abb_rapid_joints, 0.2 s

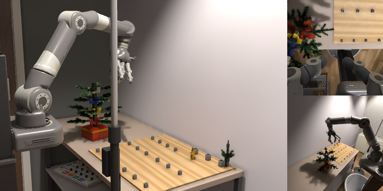R joints -24 30 2 71 -37 115 77, 551 247 1136, -25 -7 -97, 3 -100 7, 30, tips 0 -28 176, 30 116 165, 0 25 178, -30 124 157. Torso joints 738. Base. Camera -204 -1408 1436, 48 85 -21, 87 -49 1
MoveAbsJ [-24.2,30.0,2.0,71.1,-36.7,115.0,76.7], vmax, fine, tool0;
g_MoveTo 30.2;
Set_thumb [0.0,-28.0,175.6];
Set_index [30.3,115.7,164.6];
Set_middle [0.0,25.5,177.9];
Set_ring [-30.3,124.2,156.8];
Set_torso [738.5];
Set_base [0.0,0.0,0.0];

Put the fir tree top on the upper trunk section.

MoveAbsJ [-22.2,26.7,2.5,76.0,-38.2,110.9,68.6], vmax, fine, tool0;
g_MoveTo 30.1;
Set_thumb [0.0,-28.2,175.6];
Set_index [30.3,121.4,159.5];
Set_middle [0.0,25.6,177.9];
Set_ring [-30.3,123.7,157.5];
Set_base [-0.1,0.0,0.0];
